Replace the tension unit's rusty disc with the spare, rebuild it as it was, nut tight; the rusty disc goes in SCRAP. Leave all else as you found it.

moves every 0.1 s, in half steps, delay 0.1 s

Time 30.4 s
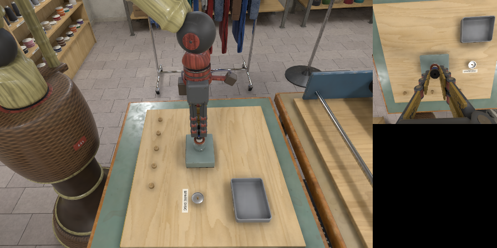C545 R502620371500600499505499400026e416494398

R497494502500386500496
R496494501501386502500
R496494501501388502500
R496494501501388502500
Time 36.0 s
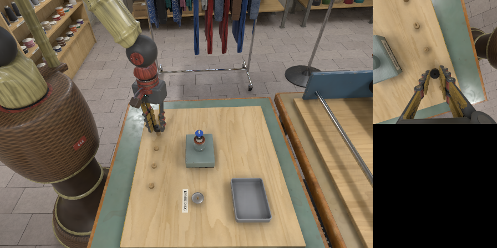C545 R466641395500600499405500533025e405486407

R497508499500500500512
R497504499
R497502499
hold
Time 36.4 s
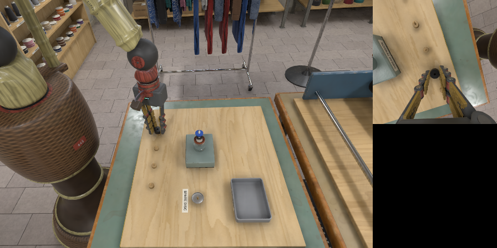C545 R466643395500600499405500533027e407488407

hold
hold
R496484498
R497472499
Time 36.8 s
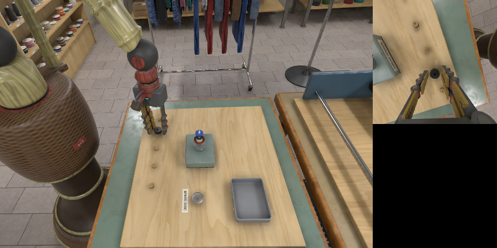C545 R466643395500600499405500533037e407488407

R499466498
R502466496500502500497
R512462489500516500500
R528458481500530500500
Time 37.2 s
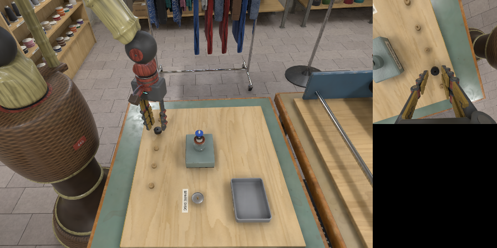C545 R466637395500600499406500534038e403485408

R543452471500536500500
R550448464500538500500
R557444459500538500500
R558446458500538500500
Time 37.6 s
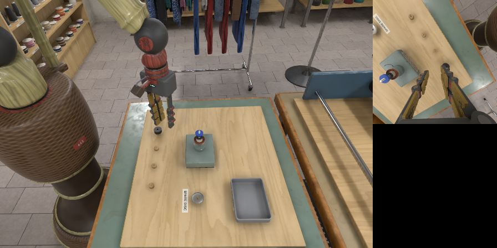C545 R476627388500600499418500558034e403484406

R561448459499538498500
R563452457499538498500
R563458457500538500500
R563464457502538499500
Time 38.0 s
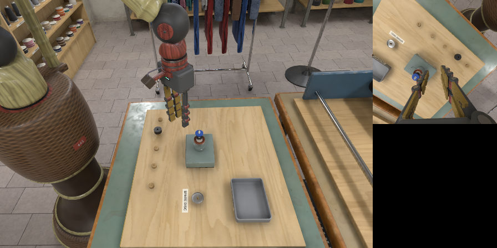C545 R490617379500600499437501578034e407485403

R554478461499538498500
R541492468499536498500
R525506480499522498500
R512512489
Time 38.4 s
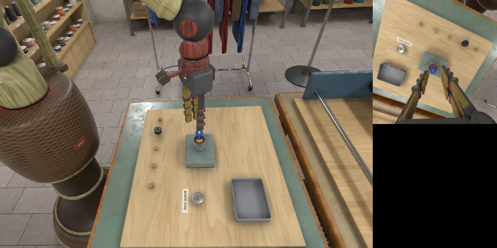C545 R501614372500600500460500592034e414489399

R502510496
hold
hold
hold
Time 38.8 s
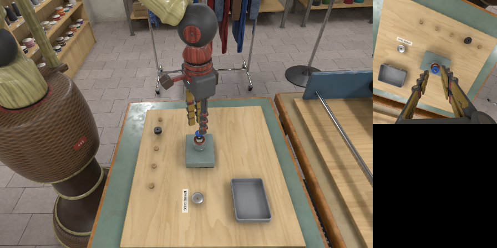C545 R502616371500600499461501592034e416491398

R497506499
R497516499
R497524499
R497524499
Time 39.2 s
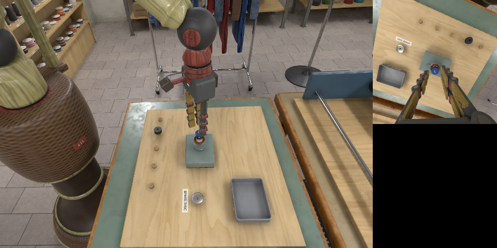C545 R502619371500600499461501592034e416492398

R497518499
R496510501500500500481
R497504499
hold
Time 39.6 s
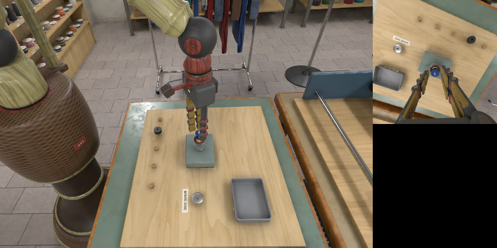C545 R502622371500600499461501592034e418494397

hold
hold
hold
hold
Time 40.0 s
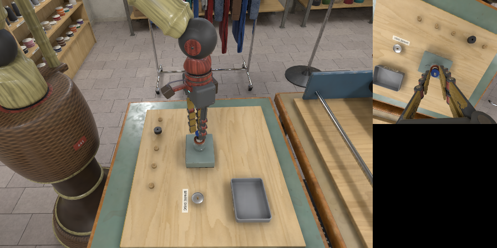C545 R502623371500600499461501592022e418494397

hold
R497484499
R496470501502500499493
R493460500
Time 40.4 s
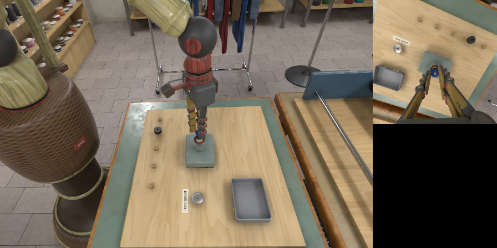C545 R502621371500600499461501592021e418494397

R486464500500502500500
R466476504500512500500
R441490509500522500500
R417504513500528500500
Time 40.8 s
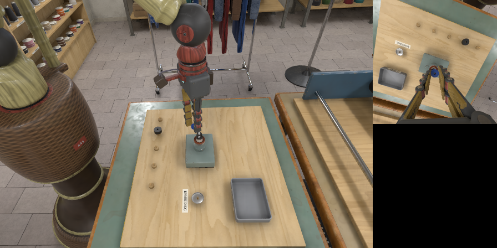C545 R497616372500600500466501594021e413490398

R401514514500528500500
R396528515501528502500
R401538514501528502500
R416552511501528502500
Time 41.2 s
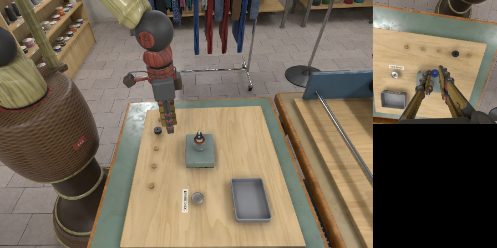C545 R478620375501600499486501599021e402483401

R433560509499528503500
R458554506499518503500
R479538502500506500500
R493518500
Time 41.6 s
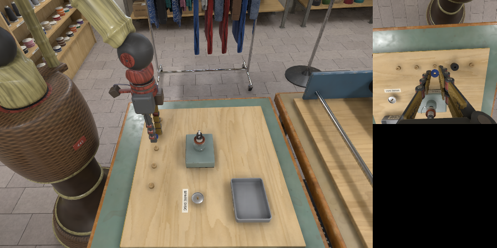C545 R466632377500600499502501600021e400484400

R494504499
hold
hold
R497508499
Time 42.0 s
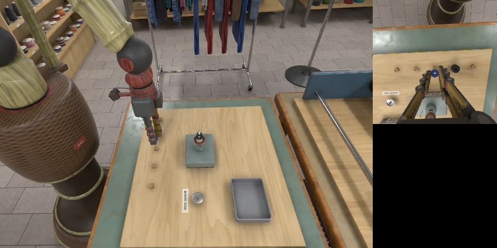C545 R466634377500600500501500600021e401485400

R497520499
R497530499
R499532498
R497526499
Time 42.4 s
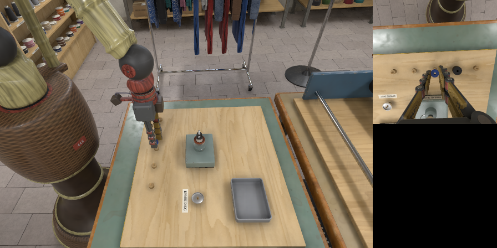C545 R466639377500600500501500600021e404487399

R497518499
R497510499
R497508499500500500512
R497504499
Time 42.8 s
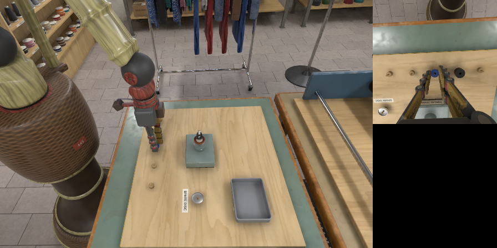C545 R466644377500600500501500600021e406489398

R497502499
hold
hold
hold
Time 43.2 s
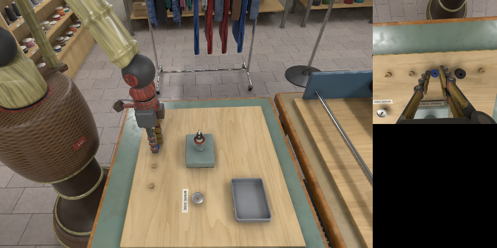C545 R466645377500600500501500600030e407490398

hold
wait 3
R497480499
R499460498
R512434497
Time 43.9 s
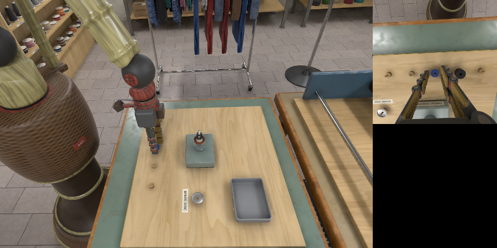C545 R465644377500600500501500600034e407490398

R525418495500500500497
R552414491
R573422487
R589434486
